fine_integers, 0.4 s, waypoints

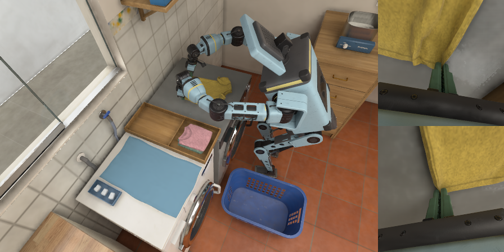R 693 -92 876, 14 8 -99, -8 99 7, 2. L 687 118 876, 15 -9 -98, 1 100 -9, 3. Base. Camera 250 1072 2023, 24 -53 -82, -95 -28 -10
69335,-9182,87630,-1090,29896,1156,246,68724,11756,87636,59,29910,-1378,256,0,0,0

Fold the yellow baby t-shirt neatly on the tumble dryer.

69914,-9781,87654,-1077,29859,1117,222,69754,11249,87627,45,29880,-1378,297,-3,-2,0
